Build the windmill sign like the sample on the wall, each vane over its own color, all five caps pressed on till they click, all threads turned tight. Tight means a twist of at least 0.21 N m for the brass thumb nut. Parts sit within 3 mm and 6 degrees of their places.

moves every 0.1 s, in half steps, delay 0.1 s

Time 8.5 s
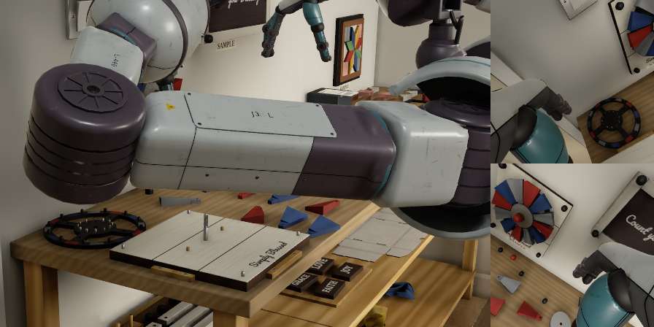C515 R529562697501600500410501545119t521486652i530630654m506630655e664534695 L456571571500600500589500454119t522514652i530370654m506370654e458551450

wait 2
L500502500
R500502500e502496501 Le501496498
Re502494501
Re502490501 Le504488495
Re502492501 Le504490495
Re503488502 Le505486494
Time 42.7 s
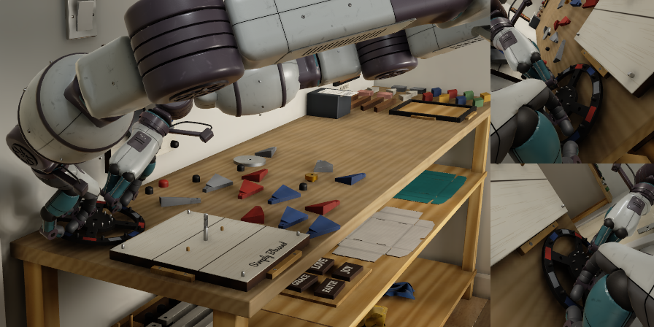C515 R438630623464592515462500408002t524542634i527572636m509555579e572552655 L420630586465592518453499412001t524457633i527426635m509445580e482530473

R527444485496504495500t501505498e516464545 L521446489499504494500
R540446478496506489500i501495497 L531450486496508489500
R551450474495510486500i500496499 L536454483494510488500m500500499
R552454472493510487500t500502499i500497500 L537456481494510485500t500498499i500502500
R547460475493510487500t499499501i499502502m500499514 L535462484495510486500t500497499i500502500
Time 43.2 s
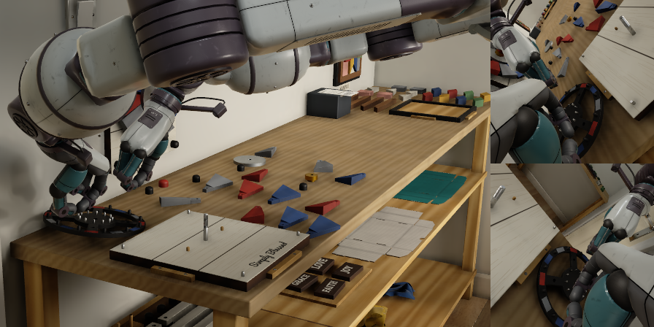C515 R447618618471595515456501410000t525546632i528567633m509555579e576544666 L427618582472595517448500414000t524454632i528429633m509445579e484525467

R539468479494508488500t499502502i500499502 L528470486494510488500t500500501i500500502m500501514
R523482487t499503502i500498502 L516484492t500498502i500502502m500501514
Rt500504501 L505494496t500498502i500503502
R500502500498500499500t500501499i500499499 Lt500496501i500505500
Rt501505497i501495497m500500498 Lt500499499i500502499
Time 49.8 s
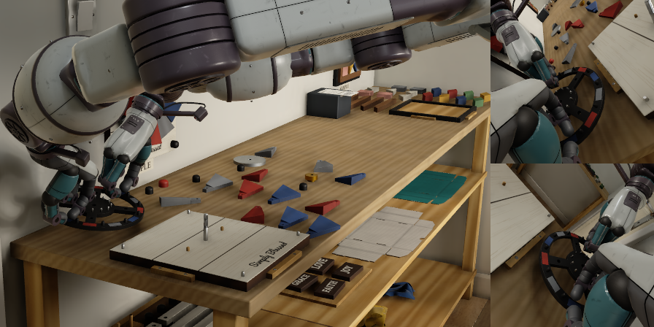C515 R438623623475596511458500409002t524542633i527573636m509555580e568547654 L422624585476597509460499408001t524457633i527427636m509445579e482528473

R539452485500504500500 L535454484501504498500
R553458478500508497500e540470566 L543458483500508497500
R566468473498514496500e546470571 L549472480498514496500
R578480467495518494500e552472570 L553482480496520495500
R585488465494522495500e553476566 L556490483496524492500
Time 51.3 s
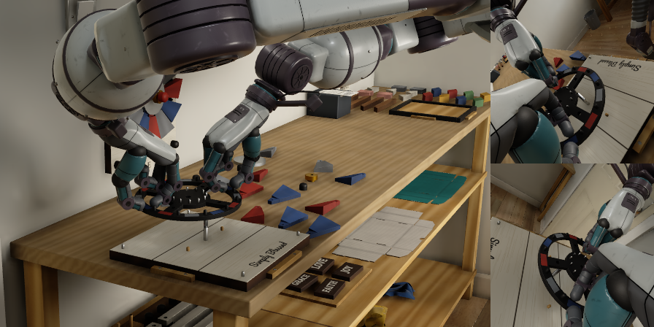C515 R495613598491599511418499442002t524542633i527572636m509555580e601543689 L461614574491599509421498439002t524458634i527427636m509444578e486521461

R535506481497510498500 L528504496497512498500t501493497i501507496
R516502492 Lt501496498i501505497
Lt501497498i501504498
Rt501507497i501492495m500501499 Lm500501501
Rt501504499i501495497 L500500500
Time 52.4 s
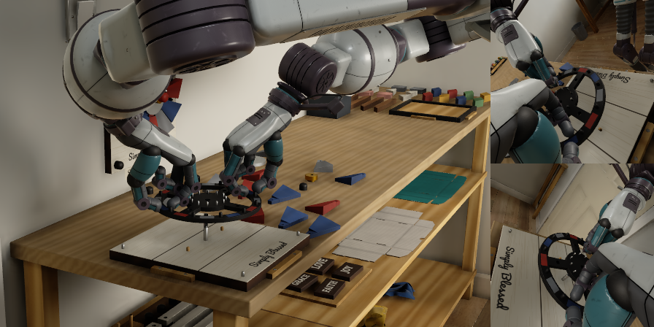C515 R503614594493599509414499449002t524541634i527572636m509555580e605547690 L467614573493600507416498446002t524458633i527428635m509445579e485521462

hold
R496512495498500499500 L498510493498500499500
R495522491496500499500 L494520488496498499500
R496526492 L495524491
R497518498t501504499 L497518498
R500516500t501505498 L500516500t501495498
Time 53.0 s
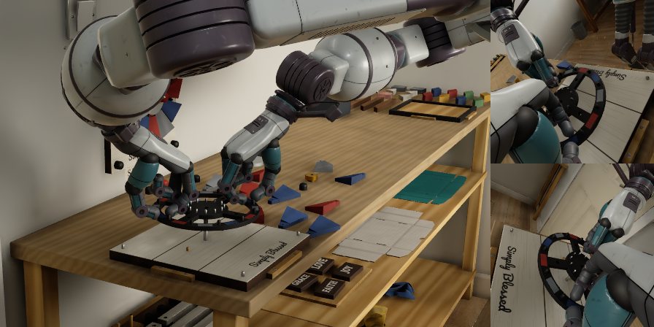C515 R502617593494600508414498449002t524541634i527572636m509555580e604550688 L466617572494600505416498446002t524458633i527428635m509445579e485522462

R503516500t501504499m500501499 L501516498t501496499
R502512501
hold
Rm500500501
hold
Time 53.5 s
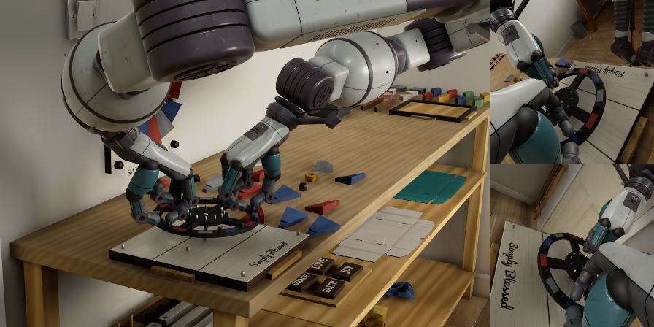C515 R502620593494600507414498449002t524541634i527572636m509556579e605552688 L466620572494600505416498446002t524458634i527427636m509445579e485523463

R500502500 L500502500
R500512500498500499500 L500514500498500499500
R500522500 L498526499
R500532500498500499500e501510496 L498534499
R500534500 L500534500498500499500t501496498
R500530500t501505498i501494497m500500499 L500528500i501505497
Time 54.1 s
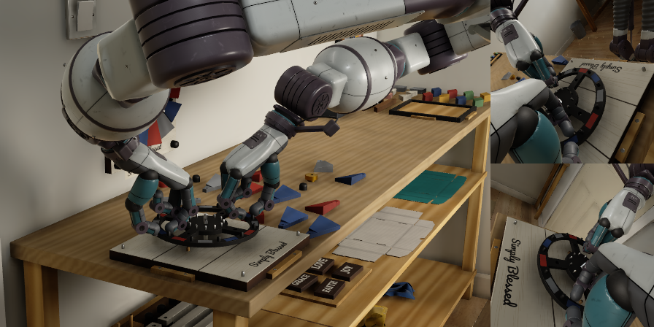C515 R502625593495600507414499449002t524541634i527572636m509556580e605553687 L466625571494600504416498446002t524458634i527427636m509445579e485524464

R503522500t501504498i501495497 L500522500m500500499
R501516498 L500516500i501504498
R500514500 L500514500i500504498m500499500e498500506
R500508500i500496497 L500510500t500497499m500500501e498496503
hold
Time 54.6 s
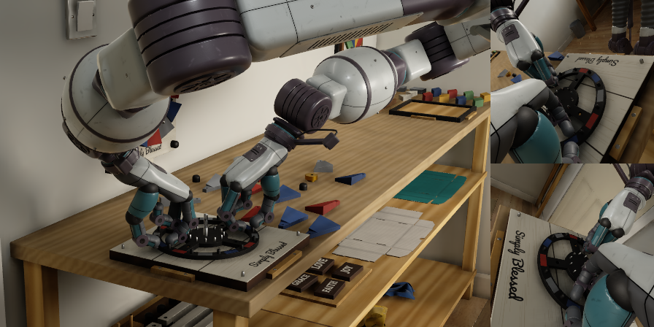C515 R502630593494600506414499449002t525541634i527572636m509556579e605556686 L466630571495600504416498446002t524458634i527427635m509444579e484527467

hold
Rt501503499m500500501 Lt501496498
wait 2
Rt500502499i500498499 Lt500498499i500502499
Rt500501500i500500501m500500499 Lt499500500i500501500
R500500500t500499500i500501500 Lt500501500i500499500
hold
Rt500498500i500502499 Lt500502500i500498500
Rt500496500i499506500m500499506 Lt500503500i499496500m500501504
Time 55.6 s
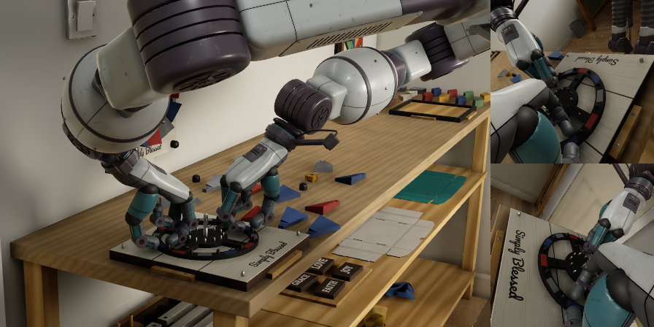C515 R502630593494600506414498449004t524541634i527573635m509556579e606556686 L466630571495600504416498446003t524459634i527427635m509445580e484526467

Rt500493500i499508500m500500507 Lt500506500i499493500m500500507
Rt500495500m500500507 Li499493500m500500507
Rm500500507 Lm500500507
Rm500499506 Lm500501506
Ri500501500m500499505
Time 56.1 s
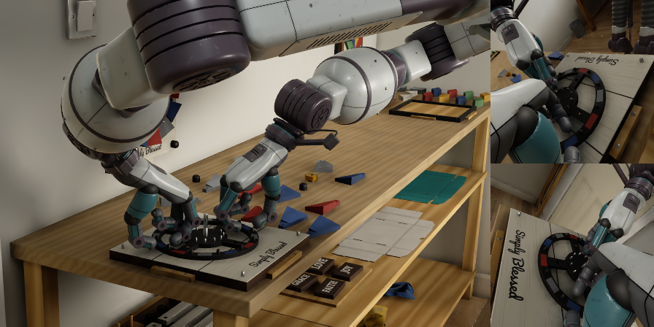C515 R502630593494600506414498449013t524535634i526581635m509555589e606556686 L466630571495600504416498446013t524465634i526418635m509445589e484526467

Lm500500503
R500492500 L500490500
R500478500 L500472500
R503454500t500497500i499503500 L500442503t500503500i499497500
R508432499t500493500i499507500e493460515 L504412505501498498500t500507500i499494500
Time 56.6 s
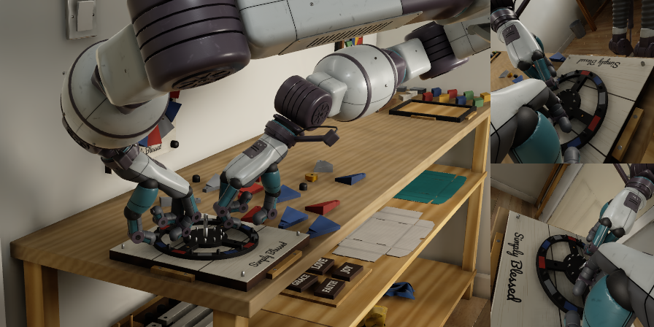C515 R502627593494600506414498449014t524534634i526582635m509554593e606556686 L466626572495600504416498446013t524465634i526418635m509446593e484525466

R525418494498498499500e500450523 L509388515501490498500t500510500i499491500
R551416486498494499500 L520378530501482498500
R579432480498492496500 L532388553500470497500
R598460477498490496500 L544410580500456497500e496474502
R607486476498488496500 L554444597500446497500
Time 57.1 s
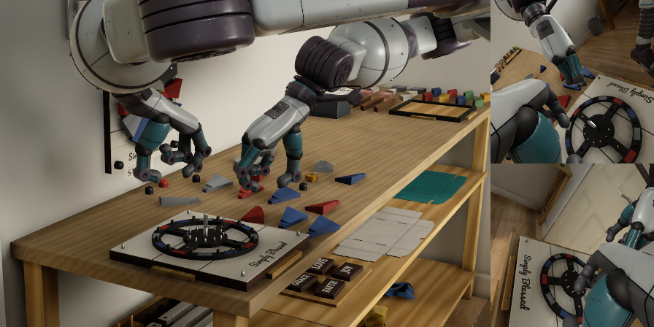C515 R514609590495600505416499445024t524528634i525589635m509554593e608546692 L471599579495600503426498433028t524475634i525409636m509446593e486518461

R607502479495488496500 L558480605501442496500
R601506484496488495500e553500523 L557506602502442497500
R589508493496486495500e550490524 L549520596504444498500
R581506500496484495500e549484525 L546522591504448498500
R570512504496484495500 L543528589504452498500
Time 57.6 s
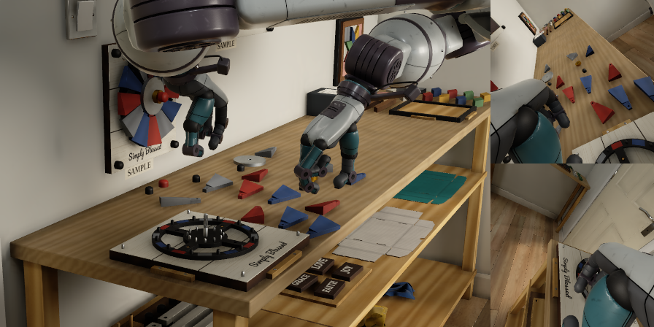C515 R540609586497600502423499436024t524528634i525589635m509554593e622546698 L484596604496600501467499406028t524475634i525408635m509446593e482516469

R552516508496486495500 L542528593503452500500e484552566
R534520508498490496500 L539526596504450501500e489578573
R519516505498494496500 L537530602504444501500e491584589
R509508502 L534534610504442501500
L531530623504438501500
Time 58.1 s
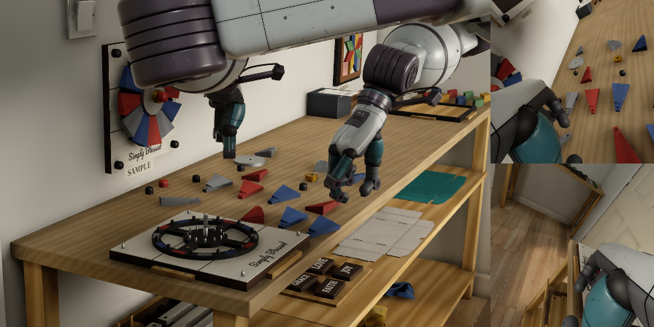C515 R550612587500600500429500430024t524528634i525589635m509554593e630545702 L495603629498600501512501401028t524476634i525408635m509446593e477529487

L529536629503436502500
R500502500 L527538635503436502500e519580661
L522536636503436502500e530572670
L520536631502436504500e545566671
L518540627502438504500e557562668
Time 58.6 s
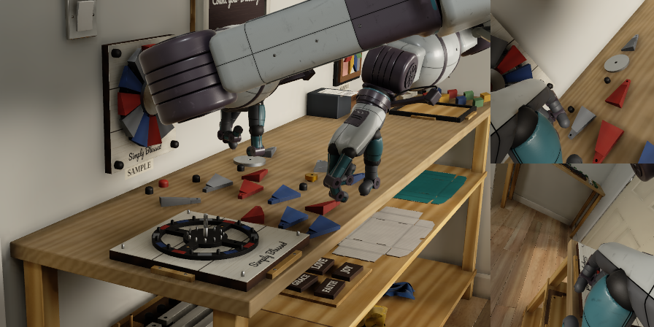C515 R550612588500600500429500430024t524528634i525589635m509554593e630544702 L501610661499600502562503422028t524476634i525408636m509446593e480548524

L517542619504444505500e567550655
L516556603502450504500e572546636
L513560578501462506500
L508564549501476506500
L503552522500488503500
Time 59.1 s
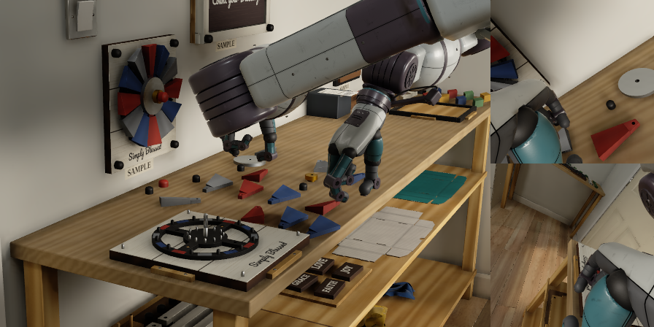C515 R550612588500600500429500430024t524528634i525589635m509554593e630544702 L504622687496600502589504455028t524476634i525408636m509446593e495560560

L501528506
hold
R500500500
hold
hold
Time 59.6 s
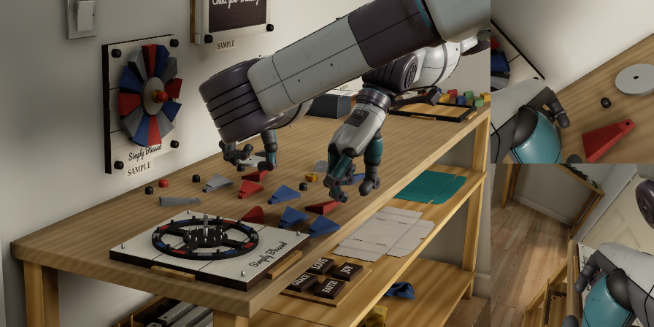C515 R550612588500600500429500430024t524528634i525589635m509554593e630544702 L504627689496600503591505458028t524476634i525408635m509446593e499564564

L500502500
L500504500
hold
hold
hold
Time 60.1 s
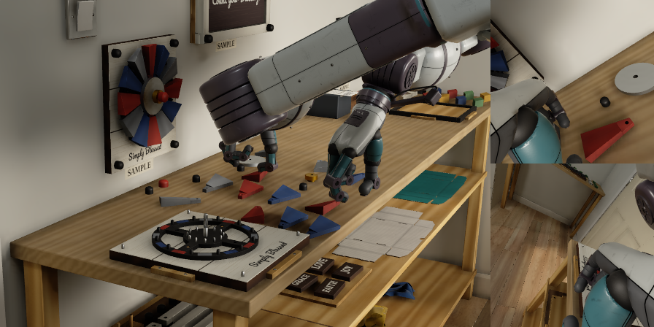C515 R550612588500600500429500430024t524528634i525589635m509554593e631544702 L504627689495600503590505458028t524476634i525408635m509446593e500564564

L508502516
L517504531500502503500
L522514537500504503500e520500536
L518524529e518502529
L511530519
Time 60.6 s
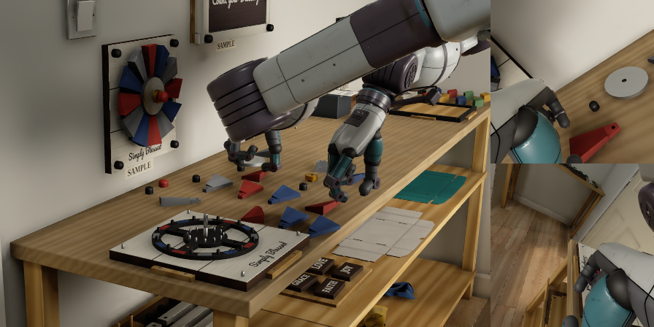C515 R550612588500600500429500430024t524528634i525589635m509554593e630544702 L507629695494600503590506456028t524476634i525408636m509446593e502564569

L504530508
L502522501
hold
L500500500
hold
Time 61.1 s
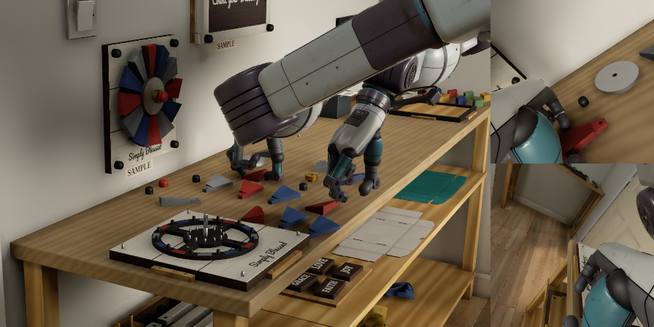C515 R550612588500600500429500430024t524528634i525589635m509554593e630544702 L508635696494600503590506456028t524476634i525408636m509446593e505566571

Lt500498500i500502500
Lt500494500i500505500
hold
Li501505500
Lt500498500i501505500
Li501505500
